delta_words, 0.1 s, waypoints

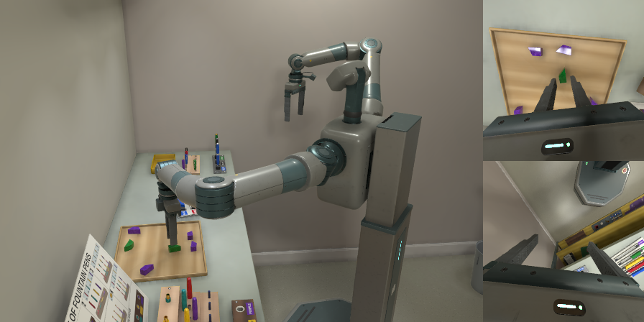R 258 582 2021, 0 100 0, -56 0 -83, 128. L -243 827 1303, 0 100 0, 38 0 -93, 36. Base. Camera 886, 0 38 93, 100 0 0

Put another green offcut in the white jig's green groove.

R right 1 away 1 tipaway 0 L right 0 tipaway 0 B500500500
